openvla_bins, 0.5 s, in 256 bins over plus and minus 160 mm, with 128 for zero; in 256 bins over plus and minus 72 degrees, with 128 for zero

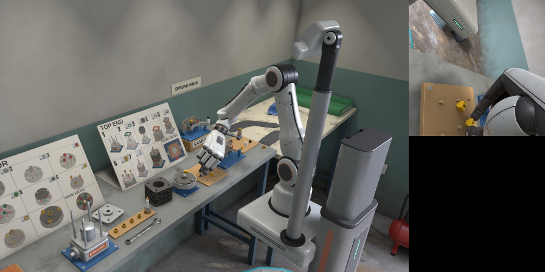R -7 163 1622, -58 78 26, 10 38 -92, 2, tips 21 51 177, 22 85 179, 9 62 105, -14 57 94, -30 55 84. Base. Camera 875, 5 -90 -43

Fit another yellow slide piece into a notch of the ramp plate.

127 115 118 130 121 125 0 128 136 126 130 122 126 128 128 121 128 128 122 129 129 122 128 128 128
